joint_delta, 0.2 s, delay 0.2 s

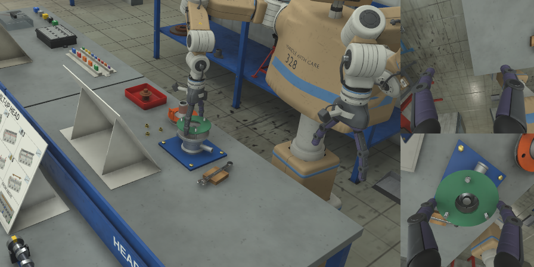R joints 101 26 -115 105 -68 5 -50, 372 -211 119, -1 0 -100, -79 -61 0, 117, tips 0 -67 147, 0 66 148. L joints -24 147 24 89 -76 50 -149, 372 428 382, 0 0 -100, 0 -100 0, 126, tips 0 75 146, 0 -74 147. Torso joints 603. Base. Camera 1099 991 961, -45 -72 -53, -86 50 6

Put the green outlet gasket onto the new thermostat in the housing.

R469494489482518474488485t500514502i500480504 B500500500
